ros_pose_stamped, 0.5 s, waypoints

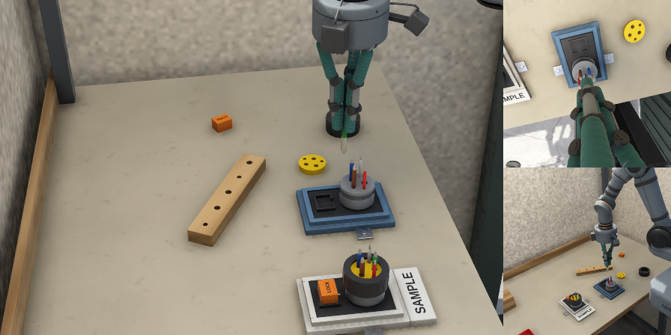R 459 97 1024, 2 0 -100, 50 -87 1, 5. Camera 674 1090 1677, -6 -81 -59, -99 11 -4
pose: {position: {x: 0.4589, y: 0.0972, z: 1.0241}, orientation: {x: 0.966, y: 0.257, z: 0.008, w: 0.003}}
gripper: {position: 0.0046}

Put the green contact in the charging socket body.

pose: {position: {x: 0.4264, y: 0.0995, z: 0.9823}, orientation: {x: 0.966, y: 0.257, z: 0.001, w: 0.004}}
gripper: {position: 0.0000}
